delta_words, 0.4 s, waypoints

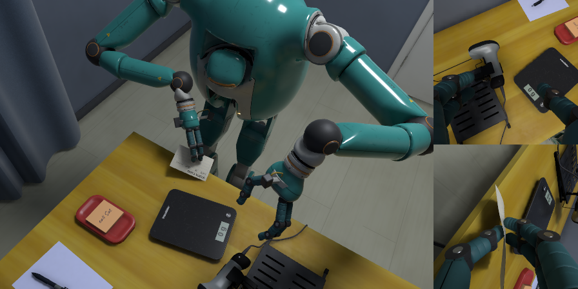R -1 899 663, 23 70 -68, 23 -72 -66, 0, tips 0 -9 147, 12 5 148, -12 5 148. L 135 704 359, -46 83 -32, -49 6 87, 81, tips 0 50 145, 12 -48 147, -12 -49 147. Camera 963, 6 78 62, 100 -7 0

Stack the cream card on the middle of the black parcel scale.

R up 30 near 80 tipnear 3 cw 4 tipright 10t500507497i500493497m500494497 L left 1 tipaway 0 open 1t500501500i500500500m500499500
